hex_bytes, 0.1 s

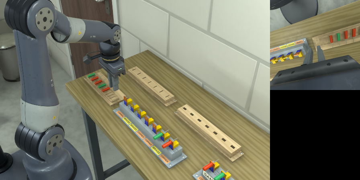R -113 739 954, 0 100 -1, -57 1 82, 17. Base. Camera 827, -3 62 78, 100 4 0

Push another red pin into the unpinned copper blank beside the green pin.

7FA8E18598047F8800D8B800800800
